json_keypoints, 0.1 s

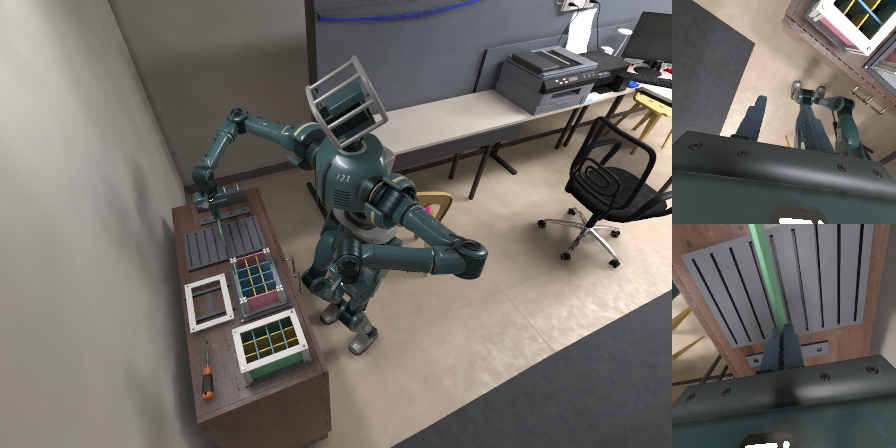R 422 -367 952, 0 0 -100, 94 -34 0, 3. L 349 330 1078, 0 0 -100, 0 -100 0, 44. Base. Camera 741 727 1975, -46 -52 -72, -75 67 -1
{"right": {"points": [421.3, -367.4, 1072.1, 410.8, -363.3, 952.1, 432.6, -371.1, 952.1]}, "left": {"points": [348.8, 329.8, 1198.3, 349.0, 297.7, 1078.4, 349.0, 361.5, 1078.3]}, "base": [0.0, 0.0, 0.000]}

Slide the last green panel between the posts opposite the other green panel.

{"right": {"points": [415.7, -330.6, 1103.9, 406.2, -327.0, 983.9, 425.2, -333.8, 983.9]}, "left": {"points": [349.0, 330.0, 1198.2, 349.1, 297.8, 1078.3, 349.1, 361.6, 1078.1]}, "base": [0.0, -0.2, 0.000]}
